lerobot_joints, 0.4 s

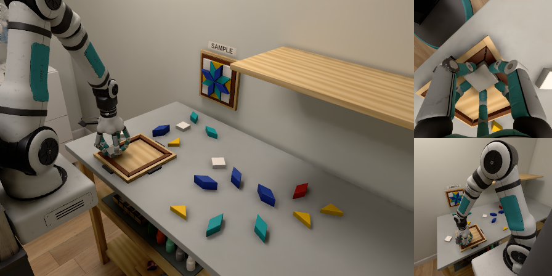R joints -30 18 131 0 32 30, 396 197 38, 0 0 -100, 100 -1 0, 51, tips 0 -35 147, 31 -10 146, 19 27 146, -19 27 146, -32 -10 146. Torso joints 622. Base. Camera -114 -735 722, 64 56 -52, 68 -73 4
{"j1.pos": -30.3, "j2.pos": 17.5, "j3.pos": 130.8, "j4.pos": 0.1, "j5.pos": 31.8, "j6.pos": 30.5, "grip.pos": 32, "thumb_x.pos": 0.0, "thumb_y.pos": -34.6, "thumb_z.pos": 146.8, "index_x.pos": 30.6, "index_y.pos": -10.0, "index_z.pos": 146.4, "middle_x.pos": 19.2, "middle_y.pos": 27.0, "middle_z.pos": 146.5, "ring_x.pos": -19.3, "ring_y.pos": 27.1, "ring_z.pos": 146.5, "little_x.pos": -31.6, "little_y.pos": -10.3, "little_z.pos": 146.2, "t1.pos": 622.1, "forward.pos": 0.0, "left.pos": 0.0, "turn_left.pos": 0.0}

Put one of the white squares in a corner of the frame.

{"j1.pos": -30.6, "j2.pos": 17.8, "j3.pos": 131.0, "j4.pos": 0.1, "j5.pos": 31.3, "j6.pos": 30.8, "grip.pos": 23, "thumb_x.pos": 0.0, "thumb_y.pos": -32.1, "thumb_z.pos": 146.3, "index_x.pos": 28.3, "index_y.pos": -9.9, "index_z.pos": 145.7, "middle_x.pos": 19.3, "middle_y.pos": 24.9, "middle_z.pos": 146.0, "ring_x.pos": -19.7, "ring_y.pos": 24.9, "ring_z.pos": 146.0, "little_x.pos": -29.7, "little_y.pos": -10.4, "little_z.pos": 145.7, "t1.pos": 622.1, "forward.pos": 0.0, "left.pos": 0.0, "turn_left.pos": 0.0}
